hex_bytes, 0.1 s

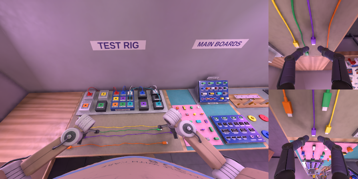R 267 642 199, 34 94 2, -4 -1 100, 23, tips 0 -20 146, 0 20 147. L -347 644 168, -47 88 -1, 4 1 -100, 24, tips 0 21 146, 0 -20 147. Base. Head 0 48. Camera 1490, 0 75 67, 100 0 0

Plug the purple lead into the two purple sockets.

81680584C800800800D1180080080080080080082F7F88387EF8007F1CFF800800800800800800800800800800800
